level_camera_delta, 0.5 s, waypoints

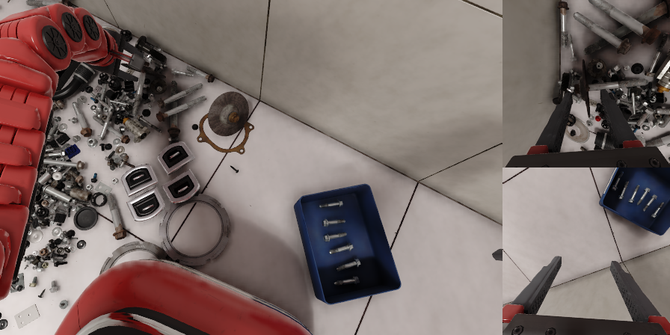R 411 466 -31, 8 100 6, -52 0 85, 80. L -261 636 443, 11 92 38, -26 39 -88, 45. Camera 728, 2 96 29, 100 -2 0

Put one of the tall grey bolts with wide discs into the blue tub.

R500500500 L500501500500500500455
